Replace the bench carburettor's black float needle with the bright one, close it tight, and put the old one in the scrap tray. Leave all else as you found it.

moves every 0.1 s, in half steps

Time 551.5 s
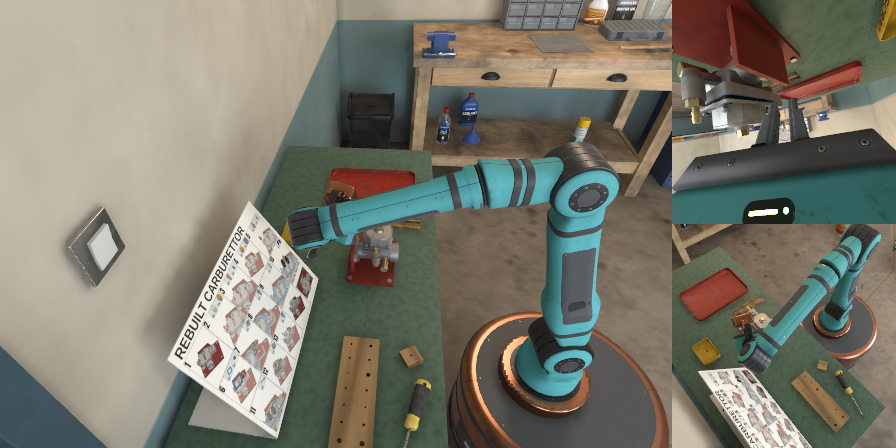C542 R505694460542562566416500554014

hold
hold
hold
hold
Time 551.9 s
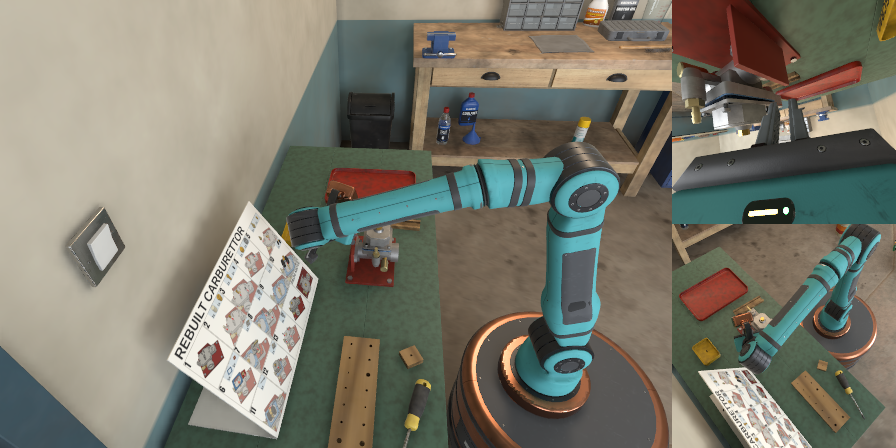C542 R505694460542562566416500554014

hold
hold
hold
hold
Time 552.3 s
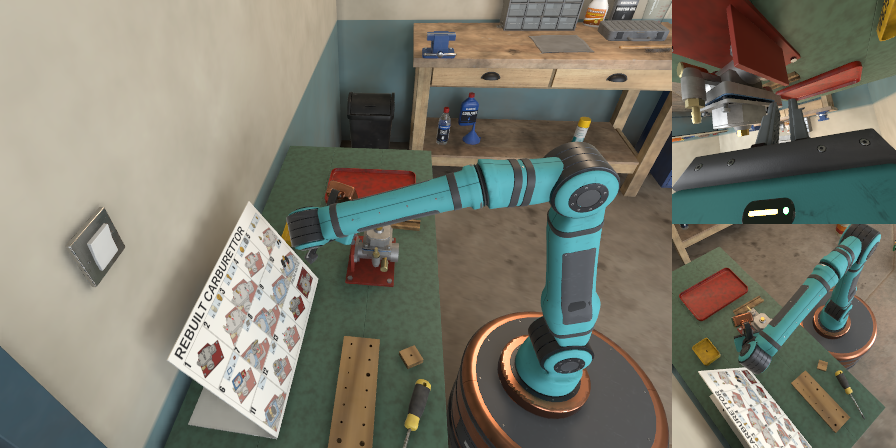C542 R505694460542562566416500554014

hold
hold
hold
hold
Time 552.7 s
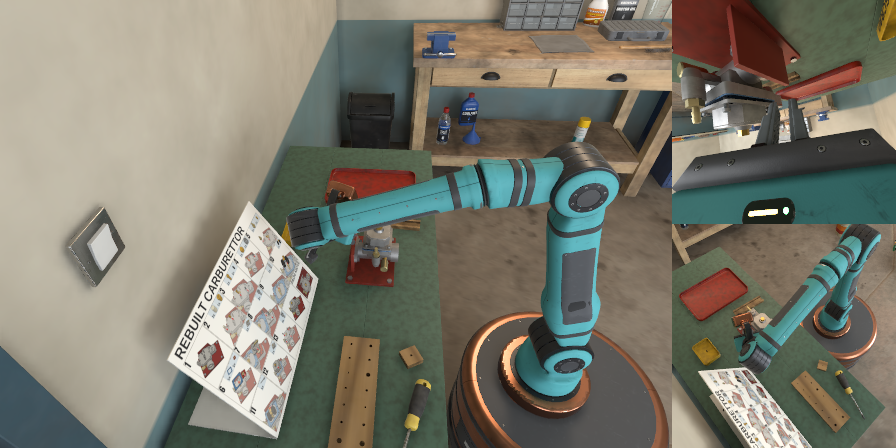C542 R505694460542562566416500554014

hold
hold
hold
hold
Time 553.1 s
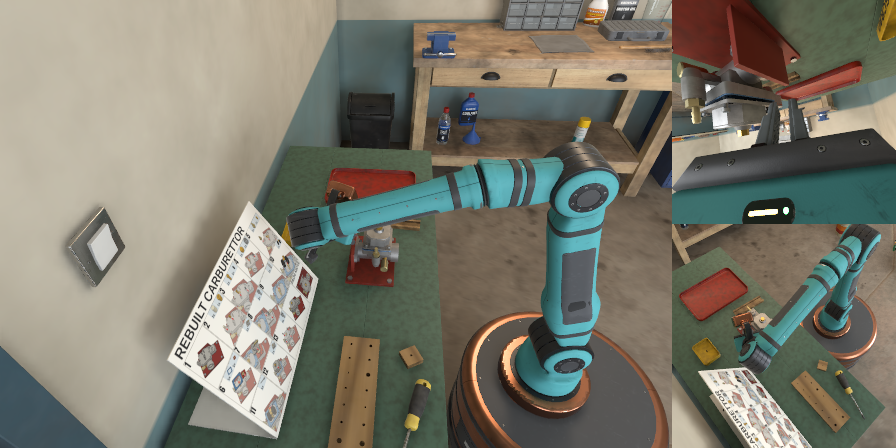C542 R505694460542562566416500554014

hold
hold
hold
hold
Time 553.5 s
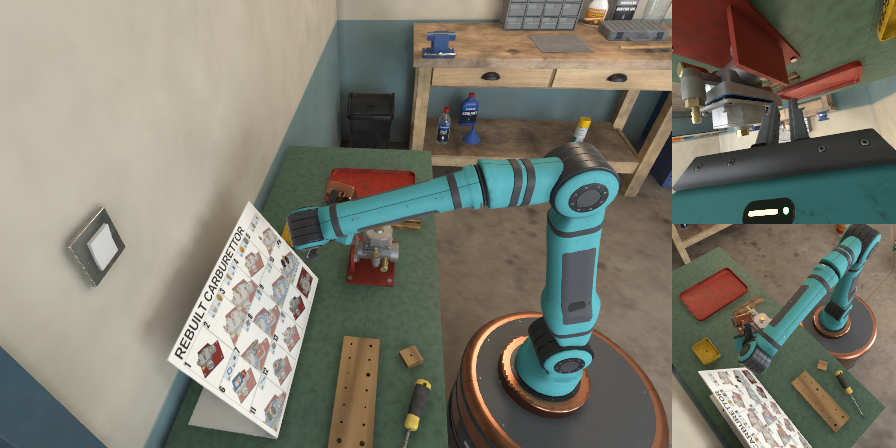C542 R505694460542562566416500554014

hold
hold
hold
hold
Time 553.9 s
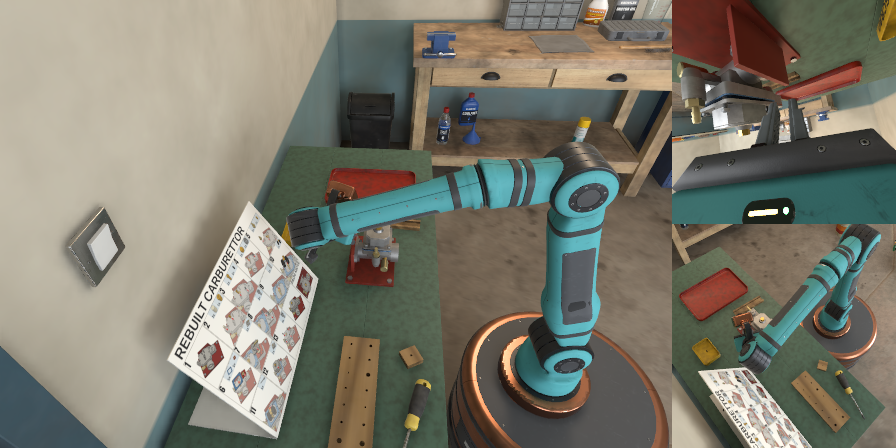C542 R505694460542562566416500554014

hold
hold
hold
hold
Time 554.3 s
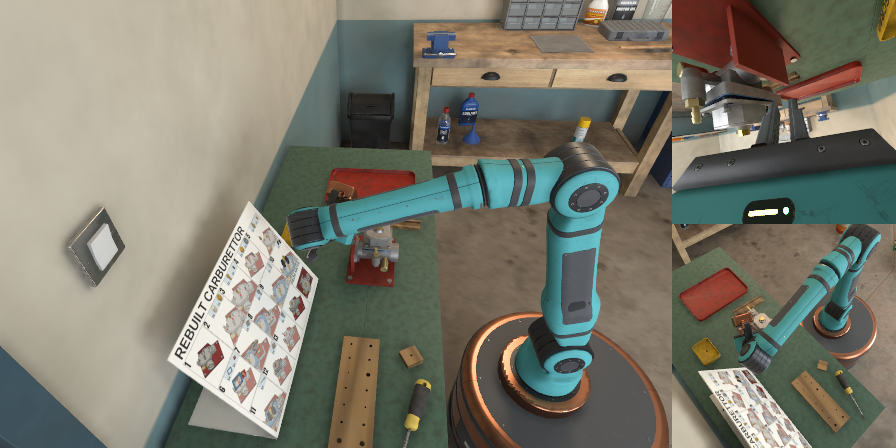C542 R505694460542562566416500554014

hold
hold
hold
hold
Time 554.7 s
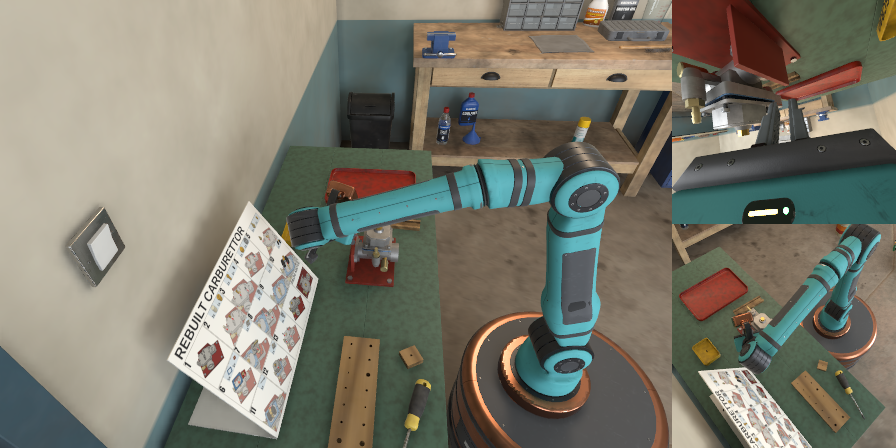C542 R505694460542562566416500554014

hold
hold
hold
hold
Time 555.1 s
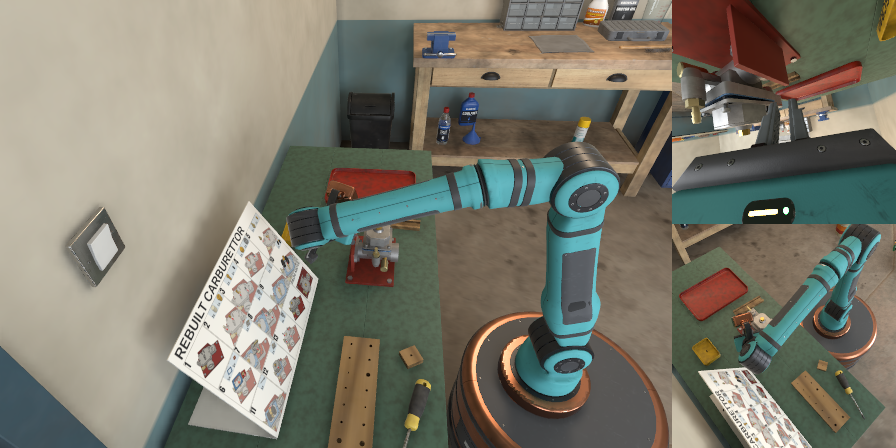C542 R505694460542562566416500554014

hold
hold
hold
hold
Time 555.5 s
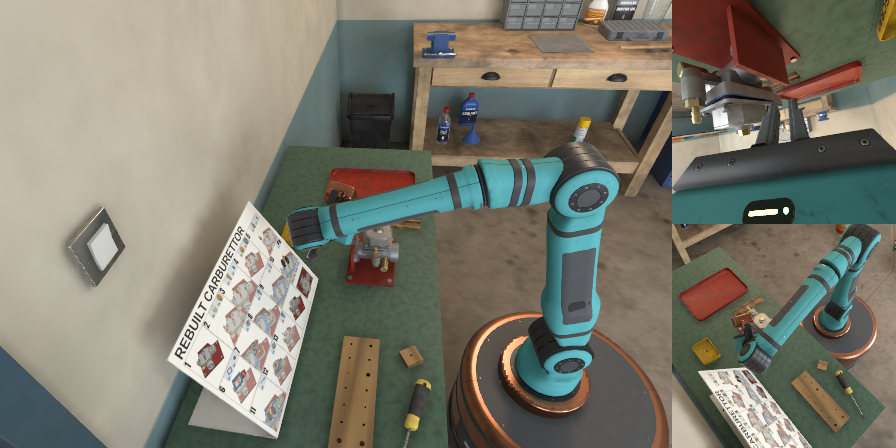C542 R505694460542562566416500554014

hold
hold
hold
hold
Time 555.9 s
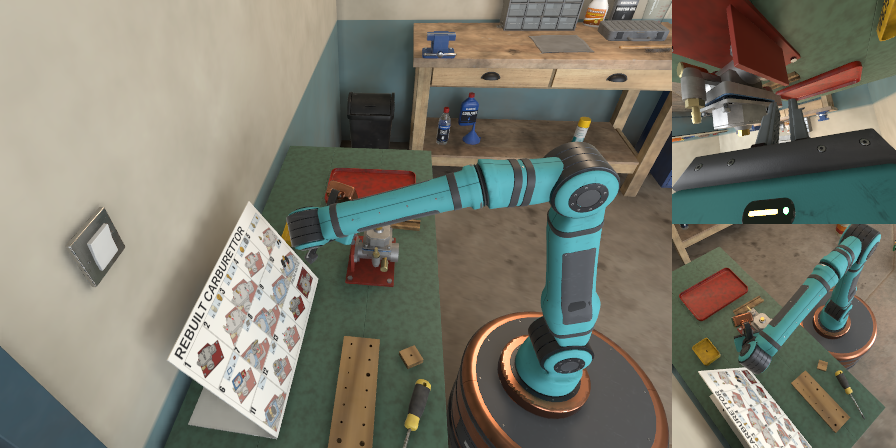C542 R505694460542562566416500554014

hold
hold
hold
hold
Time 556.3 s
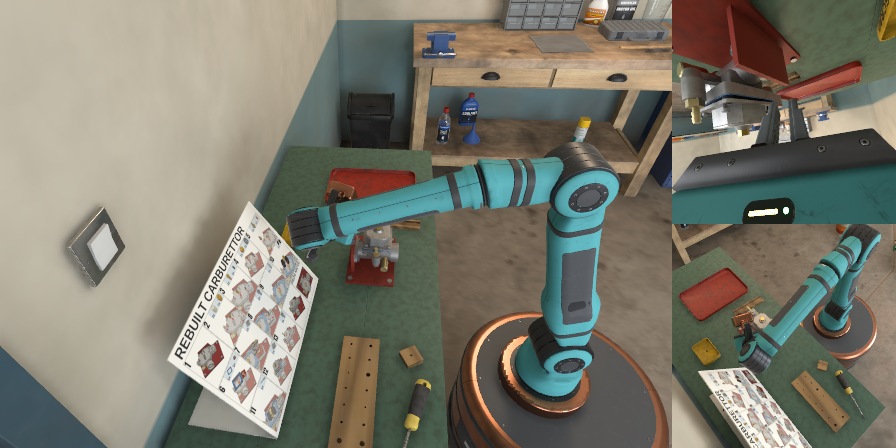C542 R505694460542562566416500554014

hold
hold
hold
hold
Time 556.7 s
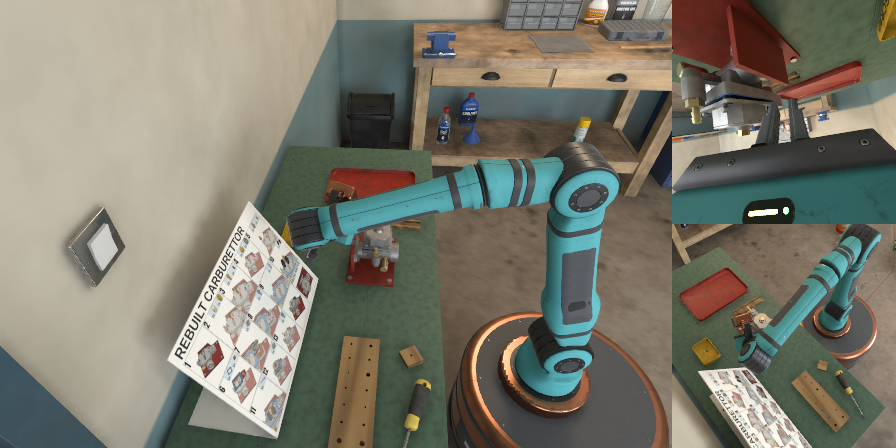C542 R505694460542562566416500554014

hold
hold
hold
hold
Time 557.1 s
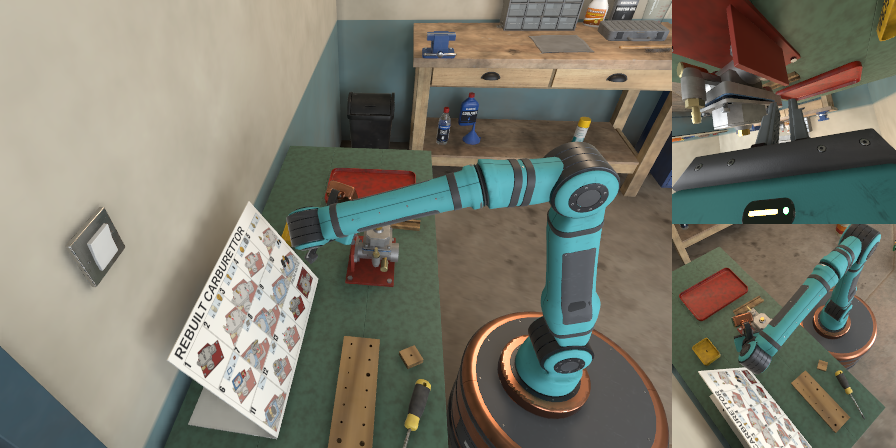C542 R505694460542562566416500554014

hold
hold
hold
hold
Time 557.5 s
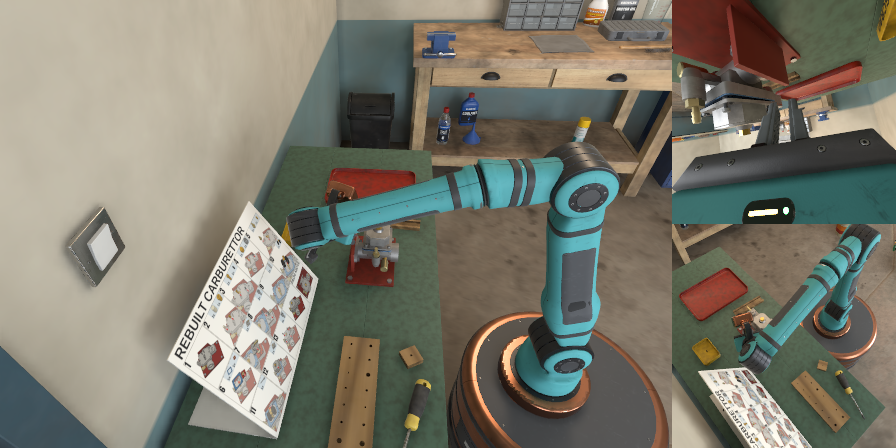C542 R505694460542562566416500554014

hold
hold
hold
hold
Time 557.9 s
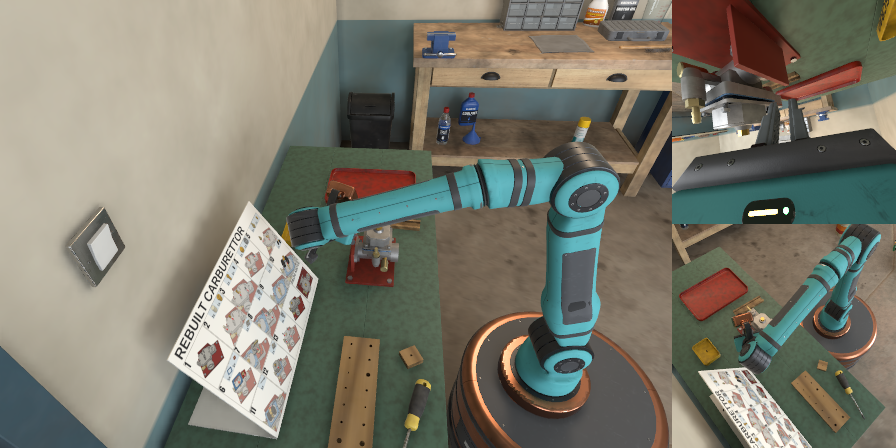C542 R505694460542562566416500554014

hold
hold
hold
hold
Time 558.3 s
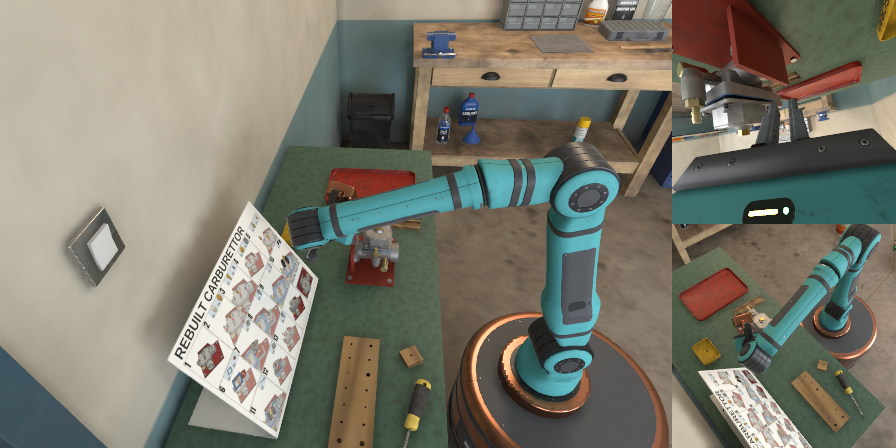C542 R505694460542562566416500554014

hold
hold
hold
hold
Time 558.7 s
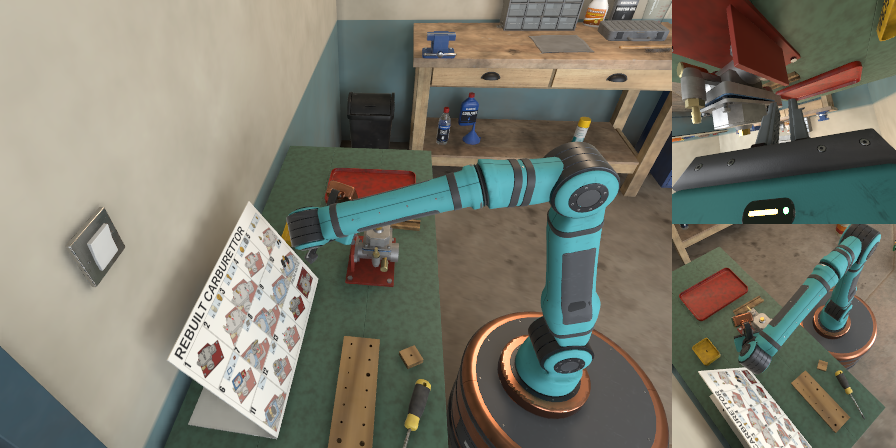C542 R505694460542562566416500554014

hold
hold
hold
hold
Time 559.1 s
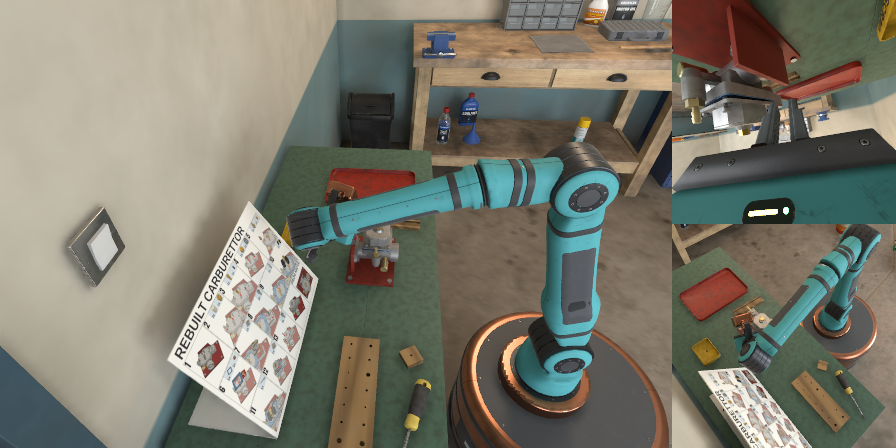C542 R505694460542562566416500554014

hold
hold
hold
hold
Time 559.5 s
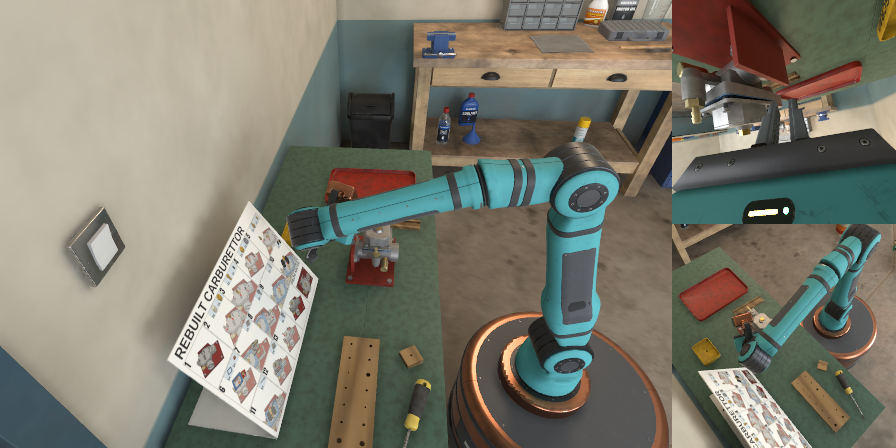C542 R505694460542562566416500554014

hold
hold
hold
hold
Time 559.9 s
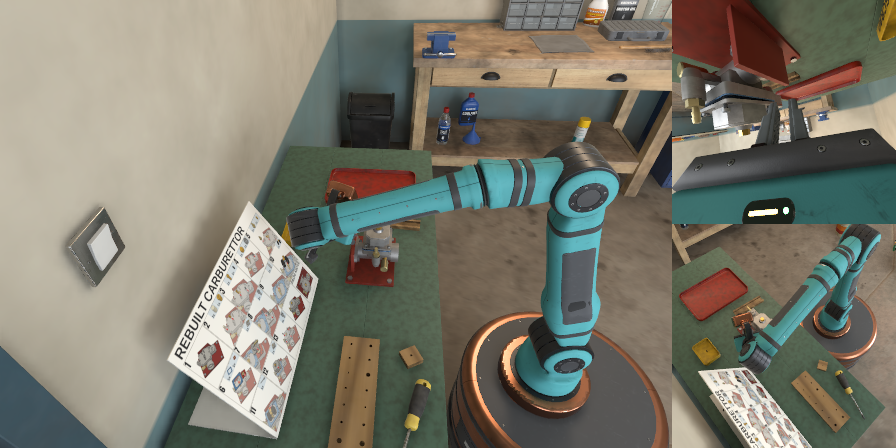C542 R505694460542562566416500554014

hold
hold
hold
hold
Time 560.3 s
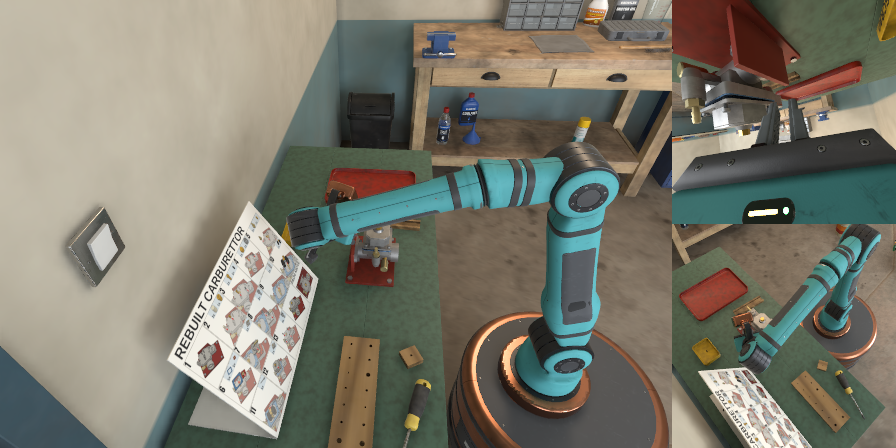C542 R505694460542562566416500554014

hold
hold
hold
hold
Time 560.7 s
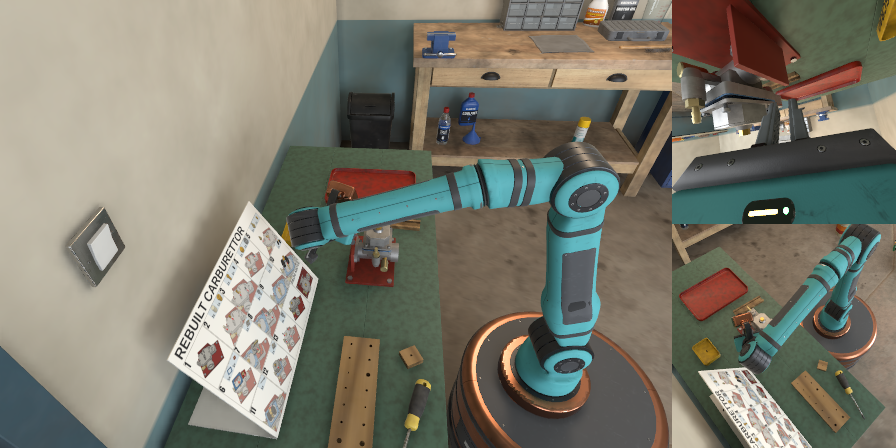C542 R505694460542562566416500554014

hold
hold
hold
hold
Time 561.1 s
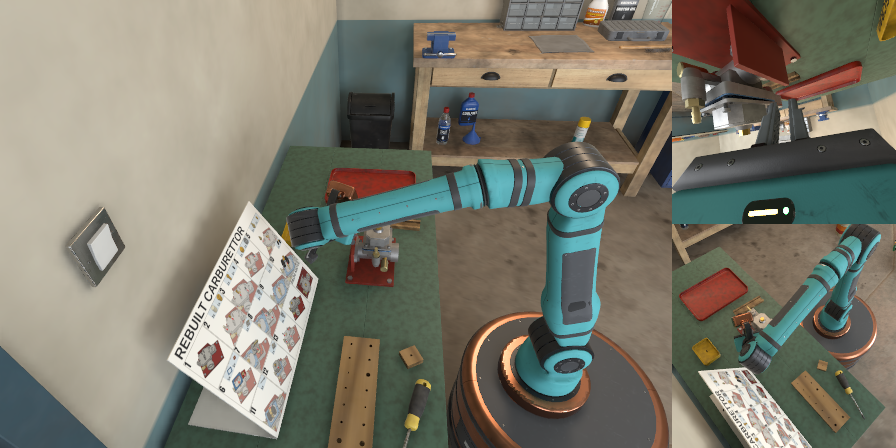C542 R505694460542562566416500554014

hold
hold
hold
hold
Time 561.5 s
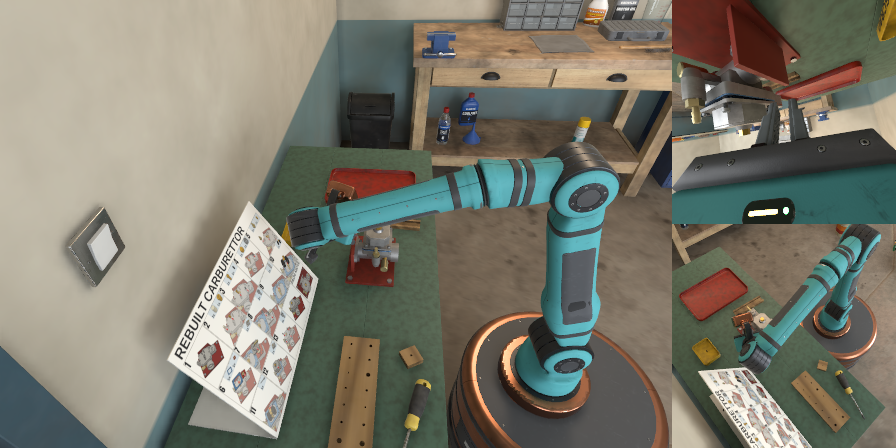C542 R505694460542562566416500554014

hold
hold
hold
hold
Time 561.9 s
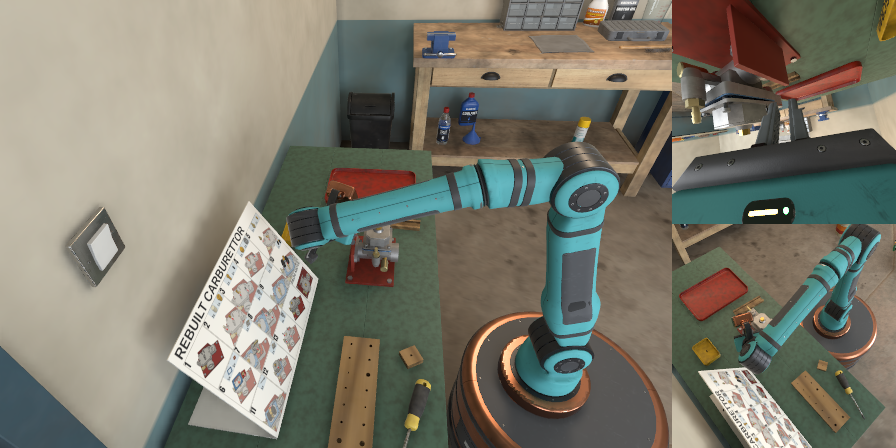C542 R505694460542562566416500554014

hold
hold
hold
hold
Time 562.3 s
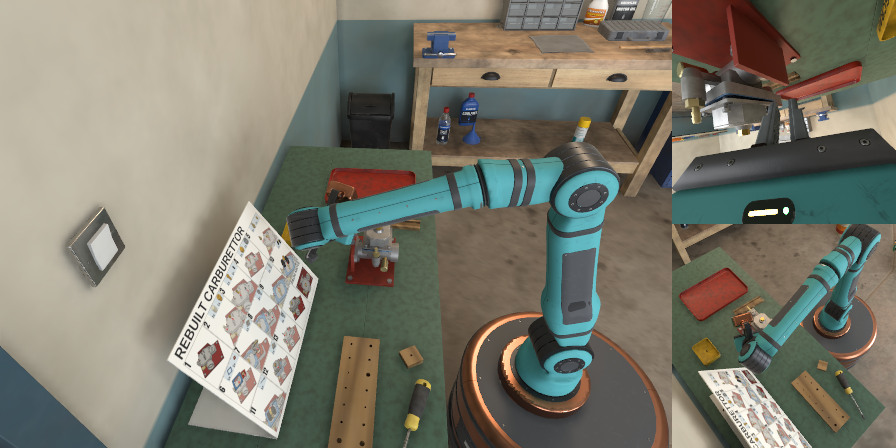C542 R505694460542562566416500554014

hold
hold
hold
hold
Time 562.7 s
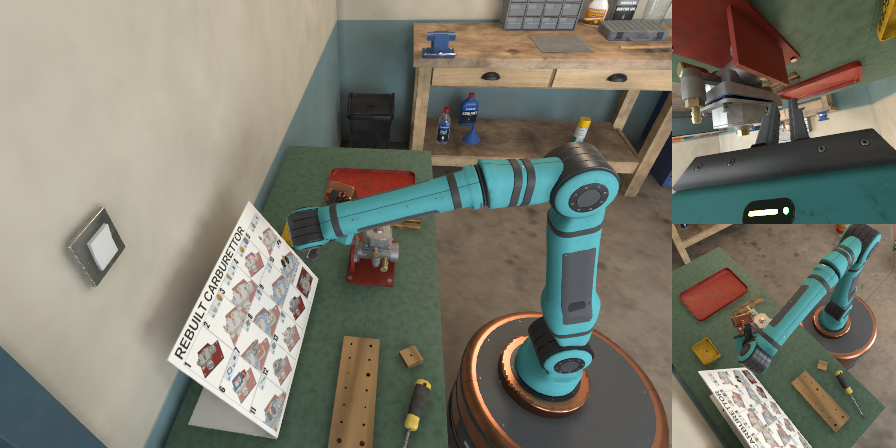C542 R505694460542562566416500554014

hold
hold
hold
hold
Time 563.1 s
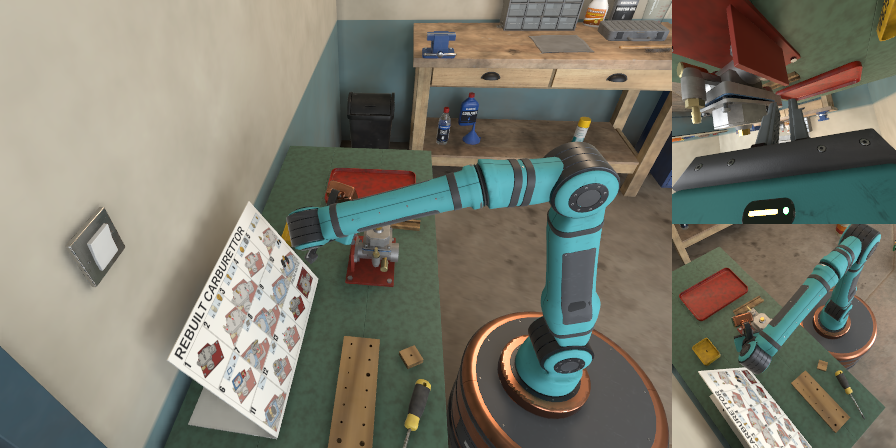C542 R505694460542562566416500554014

hold
hold
hold
hold
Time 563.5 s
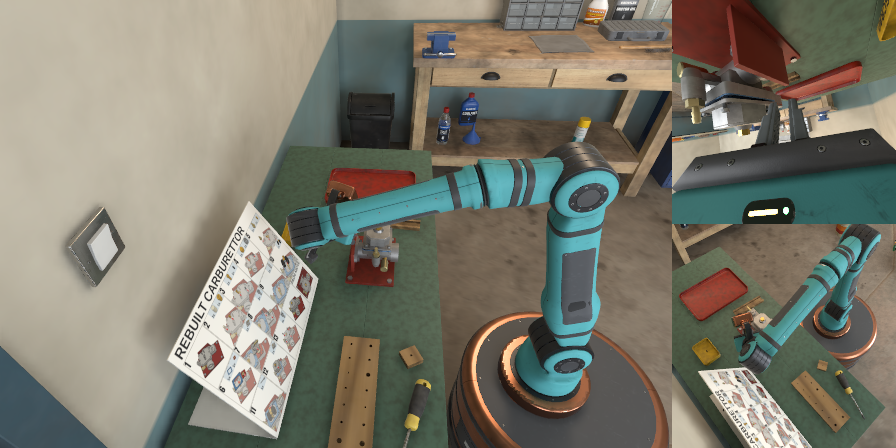C542 R505694460542562566416500554014

hold
hold
hold
hold
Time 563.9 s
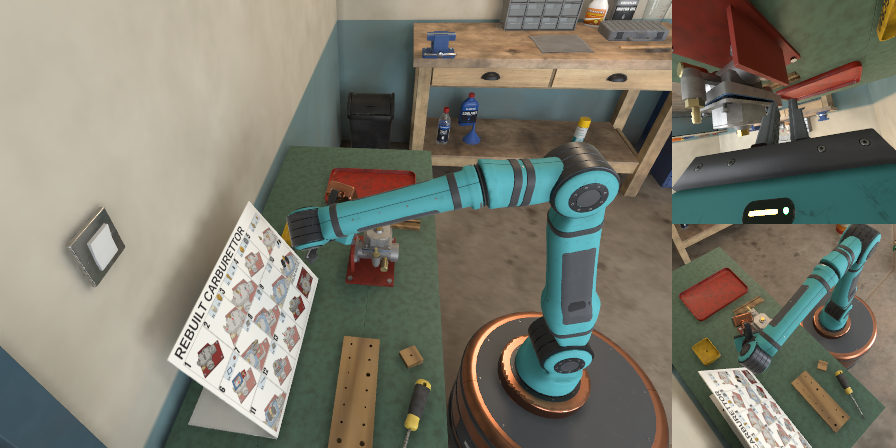C542 R505694460542562566416500554014

hold
hold
hold
hold
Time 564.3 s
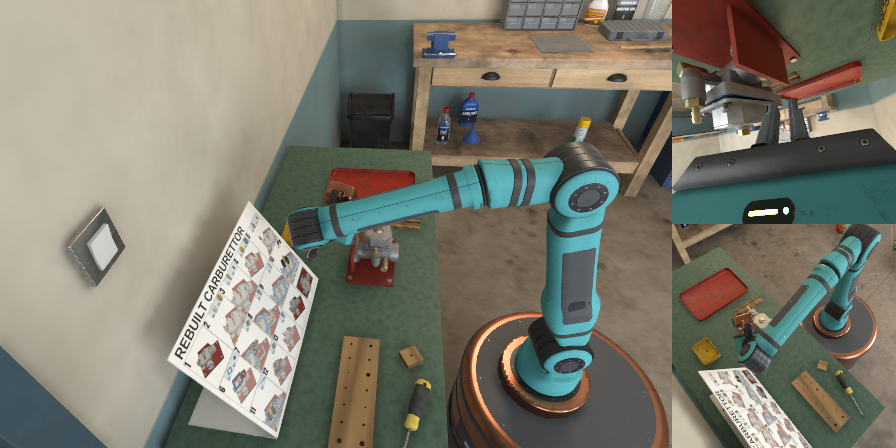C542 R505694460542562566416500554014

hold
hold
hold
hold
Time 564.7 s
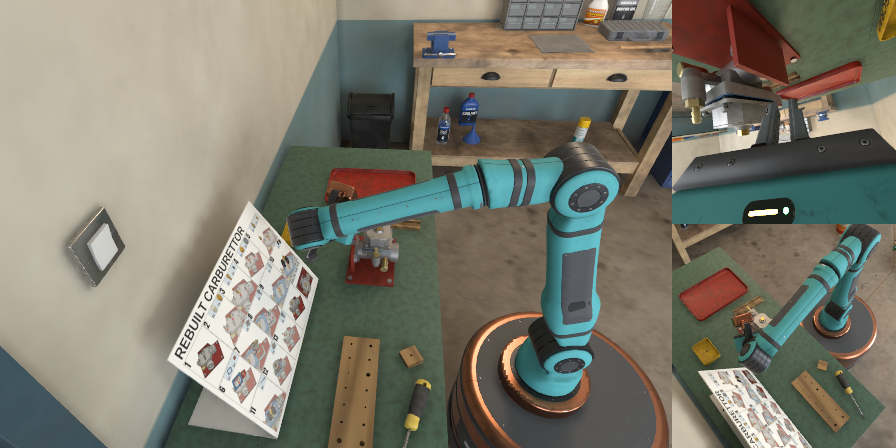C542 R505694460542562566416500554014

hold
hold
hold
hold
